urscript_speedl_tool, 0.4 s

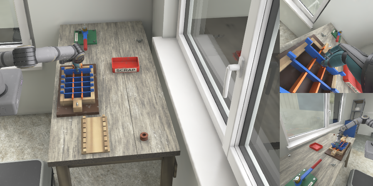R -320 1086 1649, -1 100 6, -12 -7 99, 0, tips 12 34 105, 20 46 105, 7 46 106. Base. Camera 1151, 1 60 80, 100 -1 0

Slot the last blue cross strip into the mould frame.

speedl(in_tool([0.000, 0.000, 0.014, 0.00, 0.00, 0.00]), a=5)
rq_move(255)
set_thumb([0.003, 0.000, 0.000])
set_index([0.000, 0.000, 0.000])
set_middle([0.000, 0.000, 0.000])
set_base([0.000, 0.000, 0.000])
